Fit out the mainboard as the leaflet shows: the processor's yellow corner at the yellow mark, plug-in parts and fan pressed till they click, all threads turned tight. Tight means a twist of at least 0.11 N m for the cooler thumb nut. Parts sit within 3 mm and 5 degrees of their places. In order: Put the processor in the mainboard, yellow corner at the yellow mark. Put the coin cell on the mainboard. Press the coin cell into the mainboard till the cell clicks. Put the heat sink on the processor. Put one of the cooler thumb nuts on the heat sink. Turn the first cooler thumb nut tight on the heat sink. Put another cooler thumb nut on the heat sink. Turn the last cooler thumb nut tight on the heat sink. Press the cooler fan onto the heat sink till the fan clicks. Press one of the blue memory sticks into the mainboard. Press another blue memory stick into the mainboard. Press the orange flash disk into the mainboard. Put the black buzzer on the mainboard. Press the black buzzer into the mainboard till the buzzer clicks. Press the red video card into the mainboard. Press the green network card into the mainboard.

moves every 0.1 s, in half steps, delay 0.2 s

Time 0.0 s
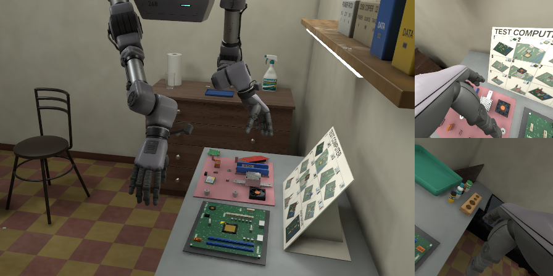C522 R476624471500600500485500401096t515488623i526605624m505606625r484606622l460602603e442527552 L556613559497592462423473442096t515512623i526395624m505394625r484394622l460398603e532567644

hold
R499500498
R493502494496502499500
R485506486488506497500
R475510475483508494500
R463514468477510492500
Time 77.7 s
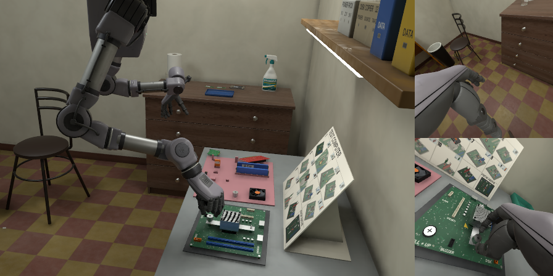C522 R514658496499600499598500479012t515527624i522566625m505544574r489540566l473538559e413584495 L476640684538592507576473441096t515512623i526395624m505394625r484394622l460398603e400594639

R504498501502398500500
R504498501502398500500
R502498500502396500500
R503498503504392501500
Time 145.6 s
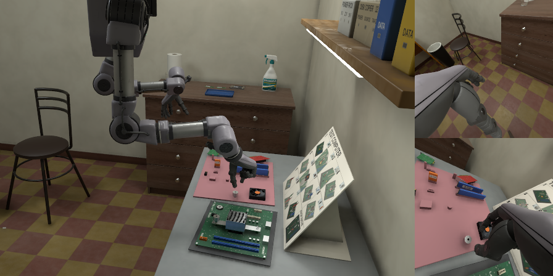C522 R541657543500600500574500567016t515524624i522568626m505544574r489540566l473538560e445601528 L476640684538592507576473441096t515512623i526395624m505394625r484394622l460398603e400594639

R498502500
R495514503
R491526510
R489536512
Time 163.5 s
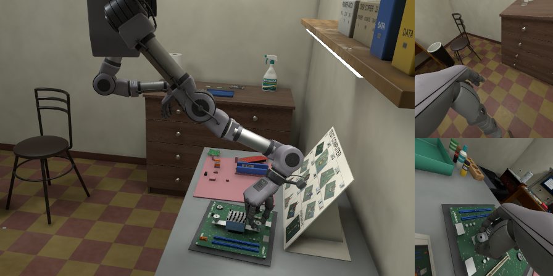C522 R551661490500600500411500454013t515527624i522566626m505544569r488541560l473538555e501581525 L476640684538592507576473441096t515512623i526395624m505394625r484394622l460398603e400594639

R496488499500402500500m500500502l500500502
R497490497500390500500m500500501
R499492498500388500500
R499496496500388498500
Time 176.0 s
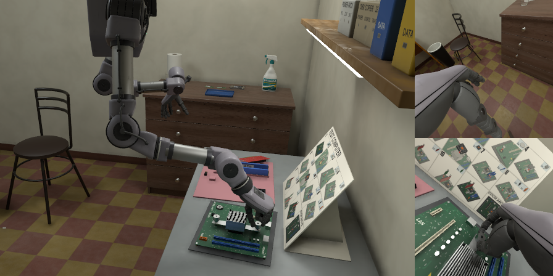C522 R551662489500600501597501474005t514532624i522561625m505544563r488542556l473539552e448596503 L476640684538592507576473441096t515512623i526395624m505394625r484394622l460398603e400594639

R498500500498596501500
R498500501498594501500
R498500501498594501500
R498500501498594501500
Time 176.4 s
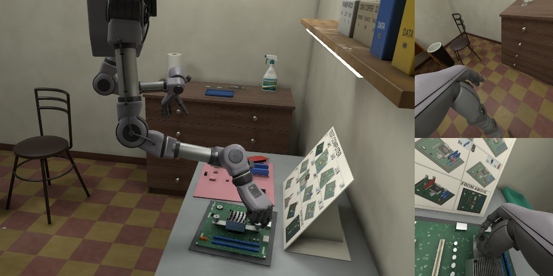C522 R551662489500600501559501419006t514532624i522561625m505545562r488543556l472540551e455599517 L476640684538592507576473441096t515512623i526395624m505394625r484394622l460398603e400594639

R498500501498592501500
R500500502500592502500
R500500502500594502500
R500500502500594502500
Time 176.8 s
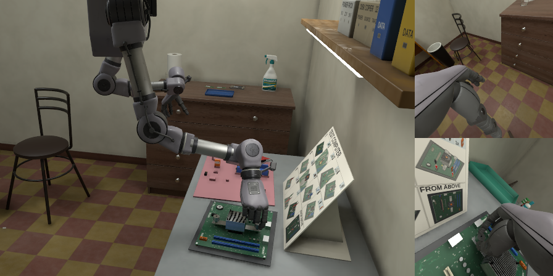C522 R550662489501600500497500400006t514532624i522560625m505545562r488543556l472540551e470597525 L476640684538592507576473441096t515512623i526395624m505394625r484394622l460398603e400594639

R500500502500594502500t504513496
R500500502500594502500
R501498502500592502500
R501498502500574500500
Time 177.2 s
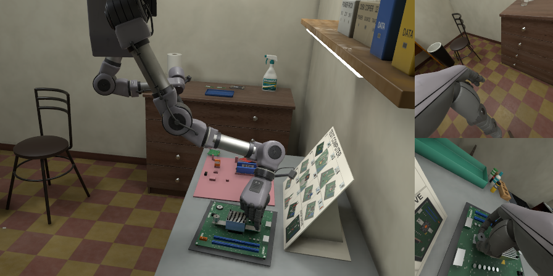C522 R550662490500600500436500423006t514532624i522560625m505545562r488543555l472540551e490589527 L476640684538592507576473441096t515512623i526395624m505394625r484394622l460398603e400594639

R500498500500554500500
R500500500502530500500
hold
hold
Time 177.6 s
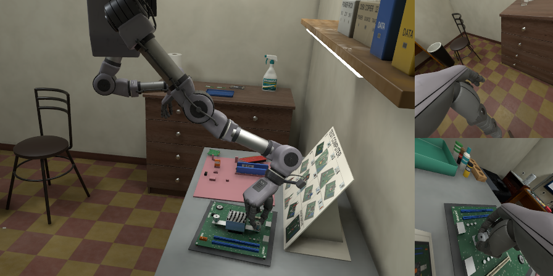C522 R550662490500600500410500456006t514532624i522560625m505545562r488543555l472540551e503580525 L476640684538592507576473441096t515512623i526395624m505394625r484394622l460398603e400594639

hold
Rt503510497i499490497
Rt501504499i500497499
Rt500499500i500501500
hold
Rt500499500
Rt500499500i500501500
Rt500497500i500503500
Rt500497500i500504500
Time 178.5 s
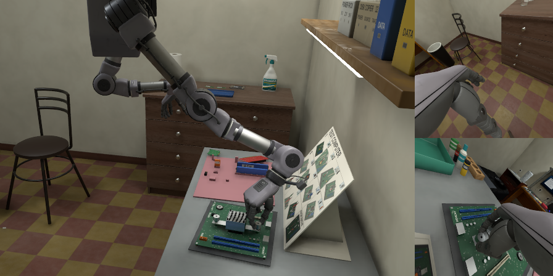C522 R550662490500600500410500456010t514529624i522563625m505545562r488543555l472540551e504579525 L476640684538592507576473441096t515512623i526395624m505394625r484394622l460398603e400594639

Ri500502500m500499502r500499502l500499501
Rt501499500i500501500m500499506r500499505l500499504
R500498500i500501500r500498507l500499505
R500486500m500500506r500498506l500499505
R500474500500496500500m500500506r500499505l500499504
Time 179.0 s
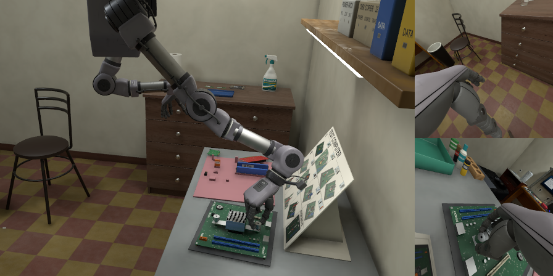C522 R550662490500600500410500456013t514527624i522565625m505544566r488542559l473539553e504579525 L476640684538592507576473441096t515512623i526395624m505394625r484394622l460398603e400594639

R500468498500480500500m500500505l500499504
R500470498500462500500r500500502
R500476500500446500500m500500502
R502480500500436500500r500500501
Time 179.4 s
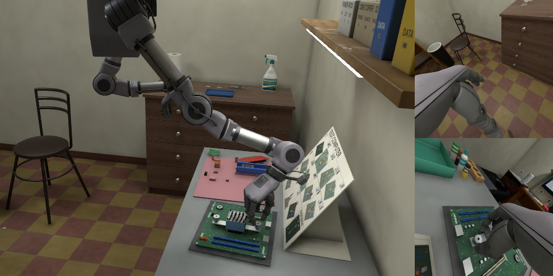C522 R551656490500600500414500448013t515527624i522566625m505544573r489540565l473538559e496585525 L476640684538592507576473441096t515512623i526395624m505394625r484394622l460398603e400594639

R502484499498436500500
R502486499498442500500
R500490498500456500500
R500494498500474500500
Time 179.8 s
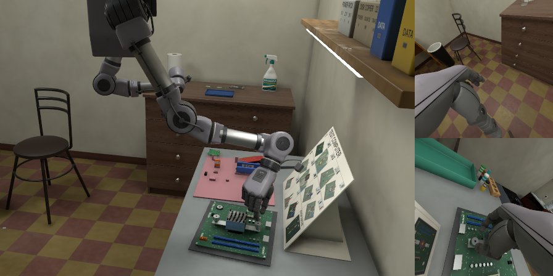C522 R551652490500600500444500417013t515527624i522566625m505544574r489540566l473538560e484592526 L476640684538592507576473441096t515512623i526395624m505394625r484394622l460398603e400594639

R502496499500488500500
hold
hold
hold
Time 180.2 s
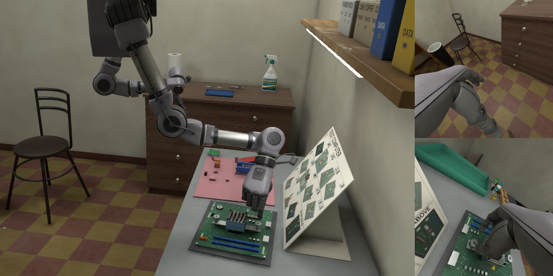C522 R551651489500600500460500408013t515527624i522566625m505544574r489540566l473538560e481594526 L476640684538592507576473441096t515512623i526395624m505394625r484394622l460398603e400594639

Rt500498501i500502501
Rt500490502i501512503m500501512
Rt500477502i502523502m500510532
Rt500468499i503533499m500539547
Rt500471497i503527496m500559537
Rm500547518
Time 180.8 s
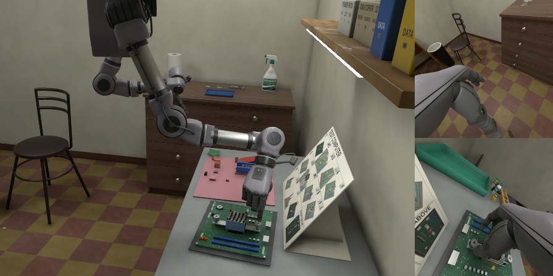C522 R551651489500600500460500409039t515511627i524584628m505547597r489540566l473538560e481594526 L476640684538592507576473441096t515512623i526395624m505394625r484394622l460398603e400594639

Rm500529502
hold
hold
R500502500500484500500t500507501i499494501m500496500
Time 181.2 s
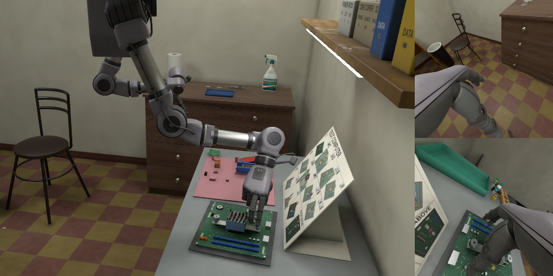C522 R551651489500600500460500409096t515488623i526605624m505603626r489540566l473538560e481594526 L476640684538592507576473441096t515512623i526395624m505394625r484394622l460398603e400594639

R500502500500466500500t500510501i499491501m500492500
R498502501500444500500t500512501i499489501m500489500
R500500502500430500500t500511500i499490500m500489500
R500500500500424498500t500511500i499489500m500489500
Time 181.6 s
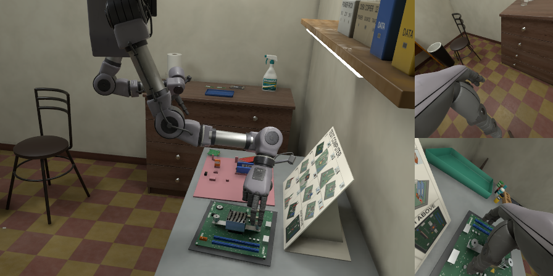C522 R551651490500600500474500403088t515496624i525598625m505600625r489540566l473538560e475596525 L476640684538592507576473441096t515512623i526395624m505394625r484394622l460398603e400594639

R500500500500422498500t500511500i499489500m500489500
R498500500500420498500t500511500i499489500m500489500
R498500501500422498500t500512500i499489500m500489500
R498498500500420498500t500511500i499489500m500489500
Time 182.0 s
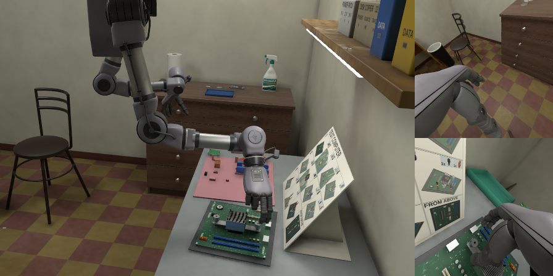C522 R551651490499600500528500404061t515509624i524584626m505586625r489540566l473538560e461599520 L476640684538592507576473441096t515512623i526395624m505394625r484394622l460398603e400594639

R500500500500420498500t500510500i499489500m500489500
R500500500500420500500t500507500i500495500m500495500
R500500500500422500500t500502500i500496500m500495500
R500500500502422499500i500499500m500499500
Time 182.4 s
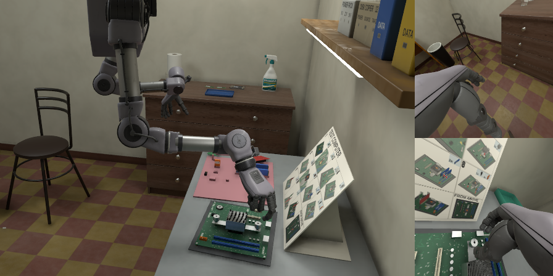C522 R551651490500600500576500435034t515522624i523570626m505572625r489540566l473538560e450598510 L476640684538592507576473441096t515512623i526395624m505394625r484394622l460398603e400594639

R498500500502422499500t500503499i500496499m500497499l500500499
R498500500502422500500t500501500i500499500m500499500l500499500
R500500500502422500500t500502500i500498500l500499500
R500500498502422500500t500506499i500497500m500497500r500500499l500500499
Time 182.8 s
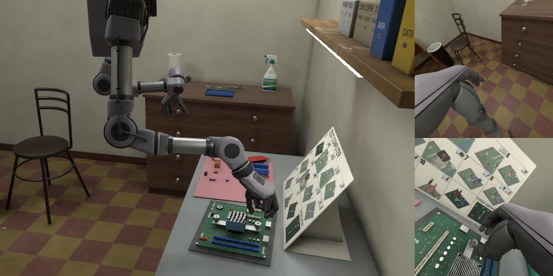C522 R551651490500600499599500485028t515525624i522567625m505569625r489540566l473538559e446592496 L476640684538592507576473441096t515512623i526395624m505394625r484394622l460398603e400594639

R499500498502422500500t500500501i500501500m500499500r500500501l500501500
R499500498502422500500t500499500r500500501
R500502500504422501500r500500501
R500506500504422501500t500499500
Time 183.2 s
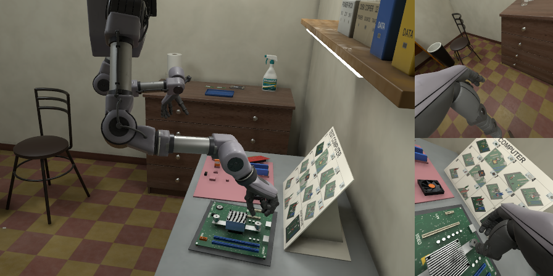C522 R551651490500600499592500540025t515527624i522566625m505567625r489540566l473538559e451586485 L476640684538592507576473441096t515512623i526395624m505394625r484394622l460398603e400594639

R500510500502422500500
R500512498502420500500
R502512500501420502500
R502512500501420502500
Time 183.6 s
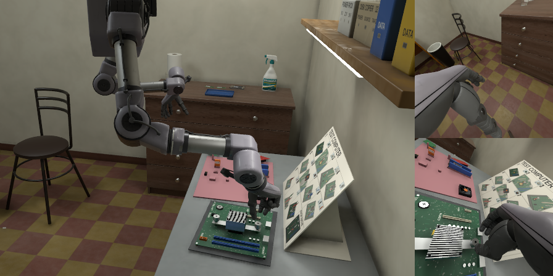C522 R551653490501600499557500582028t515526624i522568625m505568625r489540567l473538559e465583484 L476640684538592507576473441096t515512623i526395624m505394625r484394622l460398603e400594639

R500514500500422502500
R500514500500436502500
R500514500500452502500
R500516502500474502500
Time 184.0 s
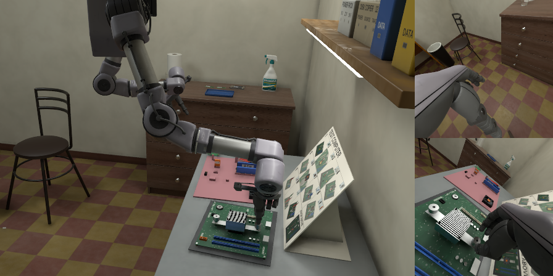C522 R551656489501600500505500600028t515526624i522568625m505568625r489540567l473538559e484581493 L476640684538592507576473441096t515512623i526395624m505394625r484394622l460398603e400594639

R498520501
R498520500
R500516500
R502512500
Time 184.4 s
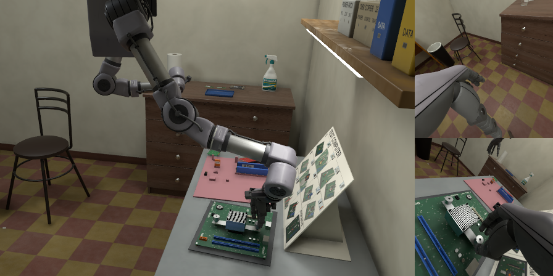C522 R551660490500600500489500599028t515526624i522568625m505568625r489540567l473538559e491579497 L476640684538592507576473441096t515512623i526395624m505394625r484394622l460398603e400594639

R500510500
R500506500
hold
hold
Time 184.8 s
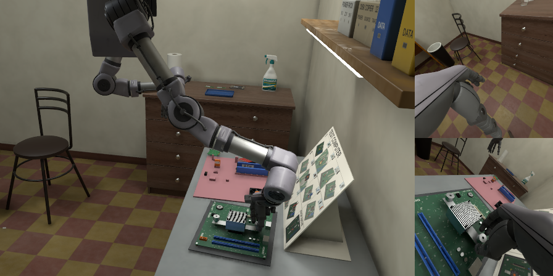C522 R550662489500600500489500599028t515526624i522568625m505568625r489540567l473538559e494578498 L476640684538592507576473441096t515512623i526395624m505394625r484394622l460398603e400594639

hold
Rt500504500i500496500m500497500
Rt500505500i500495500m500496500
Rt500505500i500495500m500496500
Rt500505500i499495500m500496500
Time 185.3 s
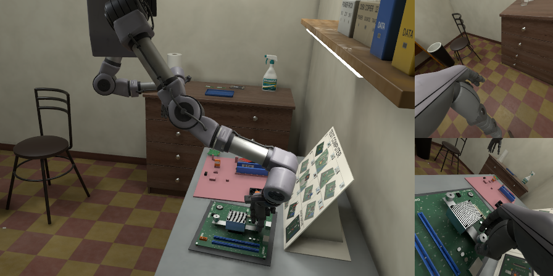C522 R551662490500600500489500599022t515528624i522565625m505566625r489540567l473538559e494578499 L476640684538592507576473441096t515512623i526395624m505394625r484394622l460398603e400594639

Rt500504500i499495500m500496500
Rt500499500i499494500m500496500
Ri500499499m500495500
Rt500502499i500498499m500501500
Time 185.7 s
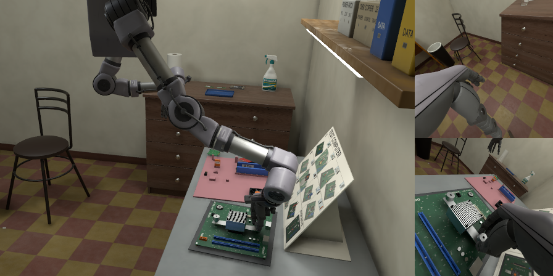C522 R551662489500600500489500599015t515531625i522561626m505561625r489540567l473538559e494578498 L476640684538592507576473441096t515512623i526395624m505394625r484394622l460398603e400594639

Rt501514496i499494498m500497498r500500498l500500499
Rt502524492i499489497m500493496r500500497l500500497
Ri499488496m500491496
Rt503520493r500500497
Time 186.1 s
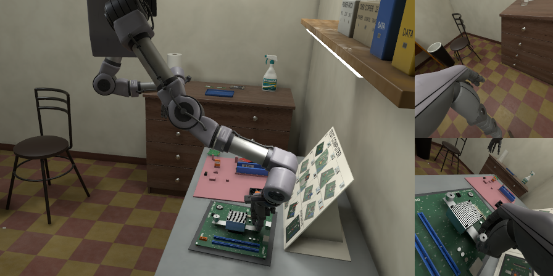C522 R551662489500600500489500599013t514533624i522560626m505560625r489540565l473538558e494578498 L476640684538592507576473441096t515512623i526395624m505394625r484394622l460398603e400594639

Rr500500497l500500498
Rl500500498
Rr500500497l500500498
Rl500501498
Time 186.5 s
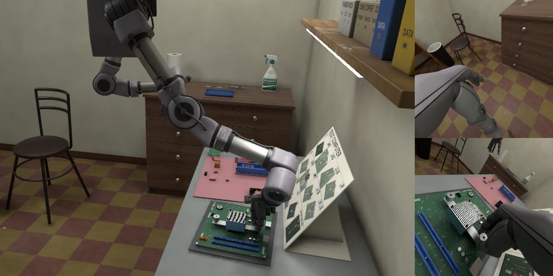C522 R551662489500600500489500599012t514533624i522559625m505560625r489540561l473538555e494578498 L476640684538592507576473441096t515512623i526395624m505394625r484394622l460398603e400594639

hold
Rr500501497l500501498
hold
hold
R502500500r500501499l500501498
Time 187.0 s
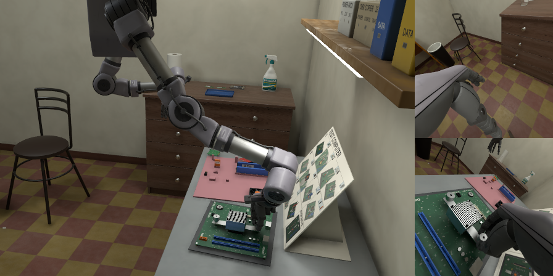C522 R551662489500600500489500599012t514533624i522559625m505560625r488541557l473539553e494578499 L476640684538592507576473441096t515512623i526395624m505394625r484394622l460398603e400594639

hold
hold
R502500500500516500500t504524491i499487495m500490496r500501499
R502500500500532500500t504527490i499485495m500489495
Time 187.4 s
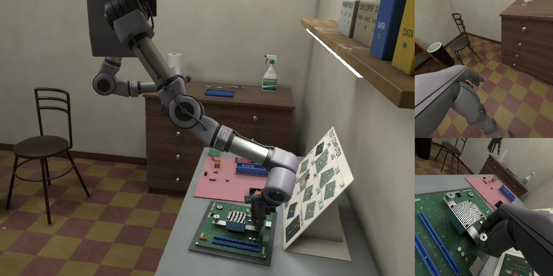C522 R551662489500600500489500599012t515533624i522560625m505560625r488542556l472540551e494578499 L476640684538592507576473441096t515512623i526395624m505394625r484394622l460398603e400594639

R502500500500552500500t504528489i499484494m500489495
R502500500500568500500t503524491i499486495m500490496
R501500502500576498500t502521492i499487495m500492496
R501500502500578498500t503523491i499486495m500491496
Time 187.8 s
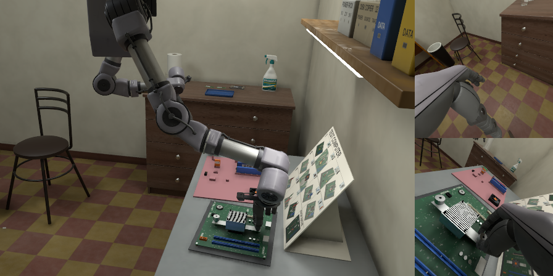C522 R551662489499600499523501597011t515533624i522560626m505559625r488543556l472540551e481583493 L476640684538592507576473441096t515512623i526395624m505394625r484394622l460398603e400594639

R501500502500578498500t503526489i499485494m500489495
R501500502500576500500t503524491i499486495m500491496
R501500502500576500500t503527489i499485494m500490495
R501500502500576498500t503528489m500489495
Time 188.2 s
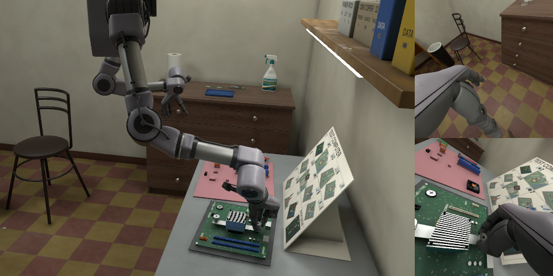C522 R551662490499600499570501571011t515533624i522559626m505559625r488543556l472540551e462587489 L476640684538592507576473441096t515512623i526395624m505394625r484394622l460398603e400594639

R502500500500576498500i499485494
R502500500500578498500
R502500500498576500500t505528488
R502500500498576500500
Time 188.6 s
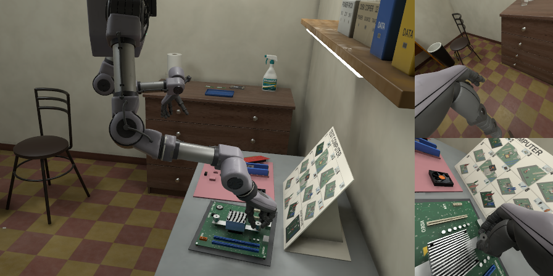C522 R551662490500600501597500525011t514533624i522559625m505560625r488543556l472540551e451591494 L476640684538592507576473441096t515512623i526395624m505394625r484394622l460398603e400594639

R502500500498576500500
R502500500498574501500
R504500501498562501500
R502500499498548501500
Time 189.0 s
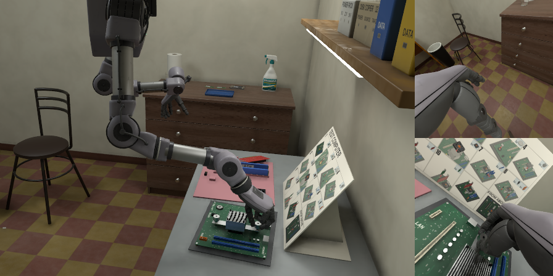C522 R551662490500600501596500472011t514533624i522559625m505560625r488543556l472540551e448596505 L476640684538592507576473441096t515512623i526395624m505394625r484394622l460398603e400594639

R502500499500526500500
hold
Rt505525491i499486495m500489495
Rt505527489i499485494m500488494
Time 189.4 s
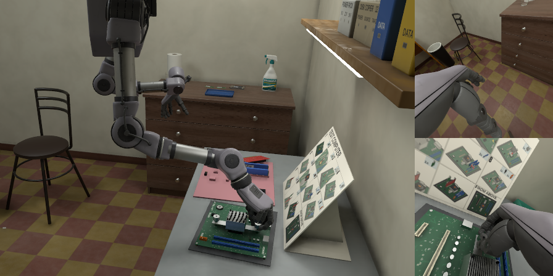C522 R551662490501600501587500451011t514533624i522559625m505560625r488543556l472540551e450598510 L476640684538592507576473441096t515512623i526395624m505394625r484394622l460398603e400594639

R502500500498502501500t505526489m500489494
R502500500500514502500t505528488m500488494
R502500500500526500500
R502500500500532500500
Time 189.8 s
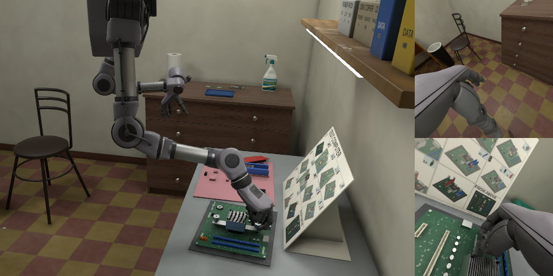C522 R551662490500600500586500448011t515533624i522559625m505559625r488543556l472540551e450598511 L476640684538592507576473441096t515512623i526395624m505394625r484394622l460398603e400594639

R502500500500532500500
R502500500500522502500
hold
hold
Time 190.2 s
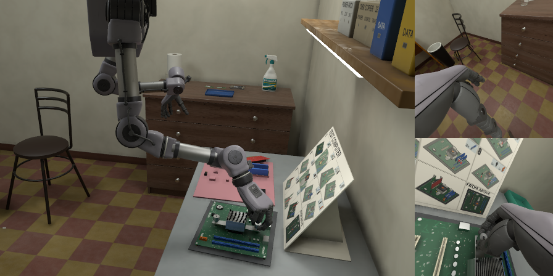C522 R551662490500600500574500432011t515533624i522559625m505559625r488543556l472540551e453599515 L476640684538592507576473441096t515512623i526395624m505394625r484394622l460398603e400594639

R502500500500514500500
R502500500500526500500
R502500500500534500500
R502500500500532500500
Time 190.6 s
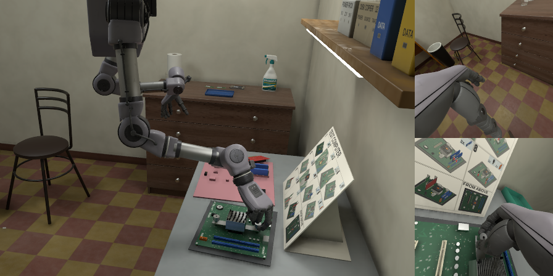C522 R551662490500600500567500426011t515533624i522559625m505559625r488543556l472540551e454599517 L476640684538592507576473441096t515512623i526395624m505394625r484394622l460398603e400594639

R502500500500520500500
hold
hold
R502500500500514502500
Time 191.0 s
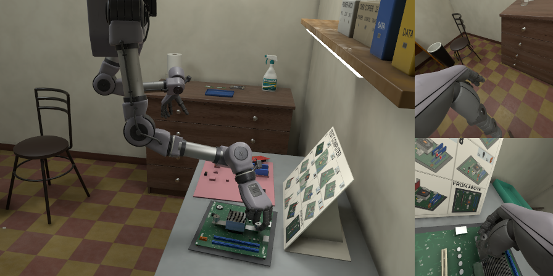C522 R551662490500600500555500416011t515533624i522559625m505559625r488543556l472540551e457599519 L476640684538592507576473441096t515512623i526395624m505394625r484394622l460398603e400594639

R502500500500528502500
R502500500500534500500t503524491i499486495m500490496
R502500500500532500500t503526490i499485494m500489495
R502500500500522500500t504527489i499484494
